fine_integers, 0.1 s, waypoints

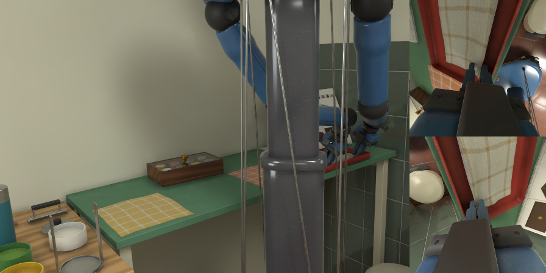R 615 -247 26, 29 32 -90, 60 67 44, 8. L 463 -110 26, 29 32 -90, -61 -66 -43, 16. Base. Camera -1235 -40 537, 94 24 -22, 23 -97 -6
61454,-24682,2581,10453,27179,6210,769,46293,-10980,2591,-25285,9837,-2156,1626,0,0,0

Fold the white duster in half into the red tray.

61451,-24670,2614,10436,27169,6228,1628,46318,-10912,2601,-25278,9817,-2160,1626,13,-6,-14
